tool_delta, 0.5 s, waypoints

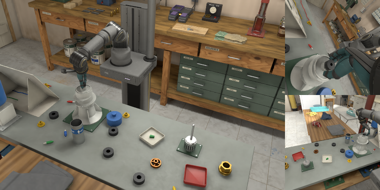R -301 786 1150, 0 100 -8, -4 8 100, 38, tips 13 14 105, 20 65 106, 5 64 105. Base. Camera 1014, 1 60 80, 100 -2 0

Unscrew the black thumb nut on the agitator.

R500500500500499500489t500505500i500493500m500495500
